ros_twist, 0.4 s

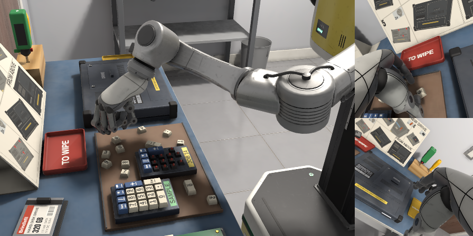R 562 -179 257, 0 0 -100, 100 0 0, 104, tips 9 -10 133, 25 112 135, 7 113 135, -11 113 131. L 779 174 40, 0 0 -100, -91 -42 0, 14, tips 16 -29 122, 18 -72 123, 6 -47 80, -11 -44 71. Camera 827 956 569, -21 -82 -54, -97 23 2

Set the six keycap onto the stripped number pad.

right_twist: {linear: {x: 0.000, y: 0.000, z: 0.000}, angular: {x: 0.00, y: 0.00, z: 0.00}}
right_gripper: {position: 0.104}
right_thumb: {thumb_x: 0.000, thumb_y: 0.000, thumb_z: 0.000}
right_index: {index_x: 0.000, index_y: 0.000, index_z: 0.000}
right_middle: {middle_x: 0.000, middle_y: 0.000, middle_z: 0.000}
right_ring: {ring_x: 0.000, ring_y: 0.000, ring_z: 0.000}
left_twist: {linear: {x: -0.001, y: -0.002, z: -0.025}, angular: {x: 0.00, y: 0.00, z: 0.00}}
left_gripper: {position: 0.014}
left_thumb: {thumb_x: 0.000, thumb_y: 0.000, thumb_z: 0.000}
left_index: {index_x: 0.000, index_y: 0.000, index_z: 0.000}
left_middle: {middle_x: 0.000, middle_y: 0.000, middle_z: 0.000}
left_ring: {ring_x: 0.000, ring_y: 0.000, ring_z: 0.000}
